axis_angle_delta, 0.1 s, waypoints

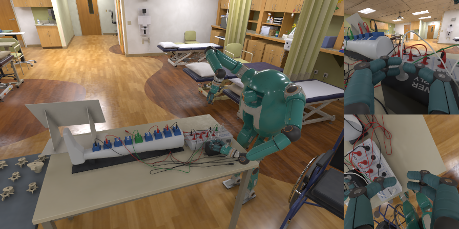R 423 -142 259, 19 -16 -97, -58 -82 2, 19, tips 0 -18 130, 12 18 131, -12 17 131. L 557 100 99, 36 -93 4, -93 -37 -7, 2, tips 0 11 128, 12 -8 130, -12 -9 130. Base. Camera 1294 944 912, -40 -77 -49, -89 45 2

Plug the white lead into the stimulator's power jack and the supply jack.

right position: 0.1 0.0 0.0; rotation: -0.52 0.30 0.80 0.3; gripper: 1.9; thumb: 0.0 0.0 0.0; index: 0.0 0.1 0.0; middle: 0.0 0.0 0.0
left position: -0.1 0.1 -0.8; rotation: 0.81 0.46 0.36 0.8; gripper: 0.0; thumb: 0.0 0.1 -0.1; index: 0.0 -0.3 -0.1; middle: 0.0 -0.2 -0.1
base: 0.0 0.0 0.0
